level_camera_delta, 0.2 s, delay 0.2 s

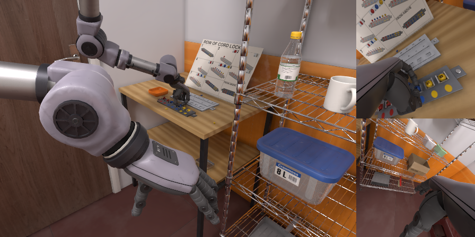R -13 303 277, 0 100 0, 98 0 17, 96, tips 15 -12 123, 26 105 124, 5 106 125, -16 106 122, -40 102 103. L 5 456 1028, -15 98 -12, -65 -19 -74, 1, tips 15 -34 108, 22 -55 110, 5 -44 67, -12 -42 59, -27 -39 53. Base. Camera 1273, 0 45 89, 100 1 0

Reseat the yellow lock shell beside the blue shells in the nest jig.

R500500500t500500500i500500500r500500500 L500500500500500500507t500504500i501493500m500500504r500501504l500501504 B500500500
